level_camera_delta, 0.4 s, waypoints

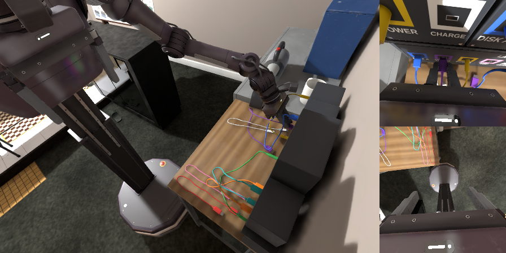R -216 181 244, 0 100 0, -62 0 -78, 110. L 298 600 456, 50 77 -39, -60 -1 -80, 18. Base. Camera 676, -12 77 63, 99 16 0

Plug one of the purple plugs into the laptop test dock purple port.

R501500500500500500500 L514498489499500499491 B500500501
